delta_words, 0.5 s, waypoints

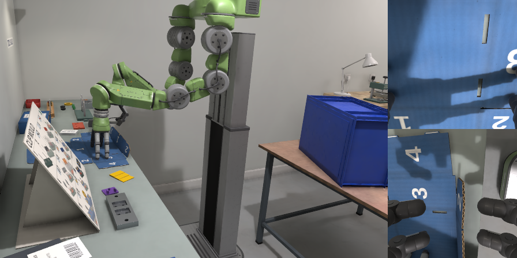R -385 427 1451, -19 98 -6, 88 20 43, 47, tips 18 -32 131, 18 31 131, -18 33 132, -18 -32 131. L -378 489 1224, -8 100 -4, 43 0 -90, 126, tips 19 74 146, 18 -75 146, -18 -74 147, -18 74 147. Base. Camera 505, 2 29 96, 100 -5 0

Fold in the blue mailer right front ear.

R right 65 down 50 away 66 tipaway 5 tipright 4 open 1t500500500i500500500m500500500r500499500 L right 3 down 12 away 1 tipaway 0 close 8t499491503i500513505m500500500 B500500500
